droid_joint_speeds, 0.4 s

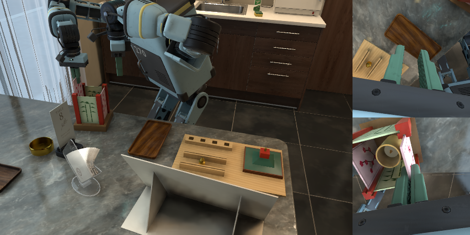R joints 130 23 -103 107 101 -80 33, 441 -58 224, 0 0 -100, 75 -66 0, 2. L joints 151 54 -101 124 117 -94 40, 378 232 356, 0 0 -100, -47 -88 0, 22. Torso joints 422. Base. Camera 841 1129 783, -54 -65 -53, -78 62 3

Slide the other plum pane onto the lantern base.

[-0.22, -0.04, -0.20, -0.01, -0.27, 0.22, 0.06, 1.00, 0.00, 0.00, 0.00, 0.00, 0.00, 0.00, 0.00, 0.79, 0.000, 0.000, 0.000, 0.000]
